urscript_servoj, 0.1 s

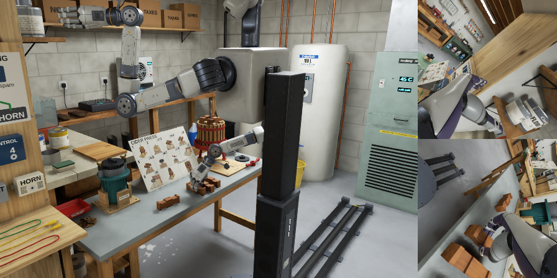R joints 7 25 -51 85 33 -38 -61, 391 -71 37, 37 -14 -92, -1 99 -16, 26, tips 15 25 124, 24 66 125, 6 65 125, -10 40 66, -22 39 60. L joints 64 18 5 122 -20 -98 90, 547 418 882, 100 3 0, 3 -100 1, 96, tips 15 12 123, 21 -106 124, 4 -106 125, -13 -107 122, -28 -104 102. Torso joints 890. Base. Camera -623 1047 781, 61 -73 -30, -77 -64 0
servoj([0.1178, 0.4280, -0.8968, 1.4901, 0.5831, -0.6692, -1.0620]) # right
rq_move(187) # right
set_thumb([0.015, 0.025, 0.124]) # right
set_index([0.024, 0.066, 0.125]) # right
set_middle([0.006, 0.065, 0.125]) # right
set_ring([-0.010, 0.040, 0.066]) # right
set_little([-0.022, 0.039, 0.060]) # right
servoj([1.1254, 0.3093, 0.0914, 2.1233, -0.3558, -1.7177, 1.5791]) # left
rq_move(0) # left
set_thumb([0.015, 0.012, 0.123]) # left
set_index([0.021, -0.106, 0.124]) # left
set_middle([0.004, -0.106, 0.125]) # left
set_ring([-0.013, -0.107, 0.122]) # left
set_little([-0.028, -0.104, 0.102]) # left
set_torso([0.890])
set_base([0.000, 0.000, 0.0000])

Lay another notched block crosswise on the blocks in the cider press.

rq_move(233) # right
set_thumb([0.017, 0.049, 0.117]) # right
set_index([0.023, 0.055, 0.122]) # right
set_middle([0.005, 0.056, 0.121]) # right
set_ring([-0.010, 0.040, 0.064]) # right
set_little([-0.021, 0.039, 0.057]) # right
set_base([0.000, 0.000, 0.0003])
